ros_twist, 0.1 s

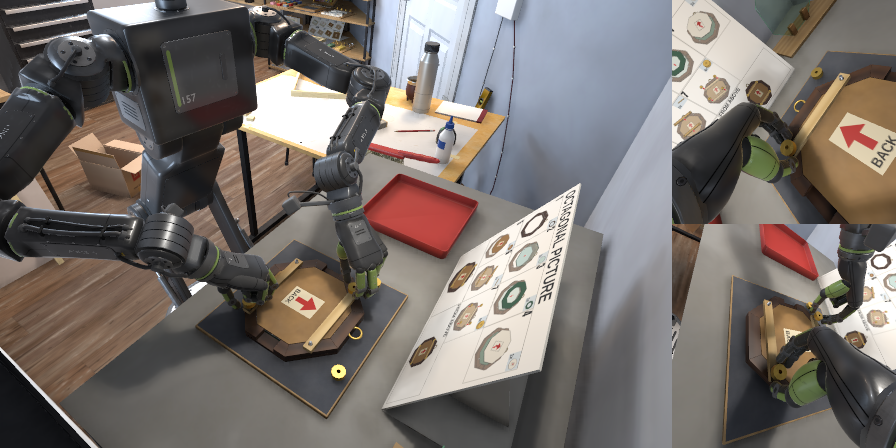R 458 -202 57, -1 -1 -100, 37 93 -1, 28, tips 15 25 124, 23 69 125, 6 68 125, -10 40 61, -22 40 55. L 577 -39 56, 0 1 -100, -96 30 1, 27, tips 16 -26 124, 24 -67 125, 6 -68 125, -10 -41 60, -22 -41 54. Base. Camera 876 -457 632, -50 59 -64, 75 67 4

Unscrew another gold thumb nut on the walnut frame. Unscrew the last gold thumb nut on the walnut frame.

right_twist: {linear: {x: -0.004, y: 0.007, z: -0.004}, angular: {x: 0.01, y: 0.00, z: -1.47}}
right_gripper: {position: 0.028}
right_thumb: {thumb_x: 0.000, thumb_y: 0.000, thumb_z: 0.000}
right_index: {index_x: 0.000, index_y: 0.000, index_z: 0.000}
right_middle: {middle_x: 0.000, middle_y: 0.000, middle_z: 0.000}
right_ring: {ring_x: 0.000, ring_y: 0.005, ring_z: 0.014}
right_little: {little_x: 0.000, little_y: 0.000, little_z: 0.000}
left_twist: {linear: {x: -0.003, y: 0.001, z: -0.005}, angular: {x: 0.03, y: 0.03, z: -1.39}}
left_gripper: {position: 0.028}
left_thumb: {thumb_x: 0.000, thumb_y: 0.000, thumb_z: 0.000}
left_index: {index_x: 0.000, index_y: 0.000, index_z: 0.000}
left_middle: {middle_x: 0.000, middle_y: 0.000, middle_z: 0.000}
left_ring: {ring_x: 0.000, ring_y: 0.011, ring_z: 0.016}
left_little: {little_x: 0.000, little_y: 0.000, little_z: 0.000}
cmd_vel: {linear: {x: 0.000, y: 0.000}, angular: {z: 0.00}}
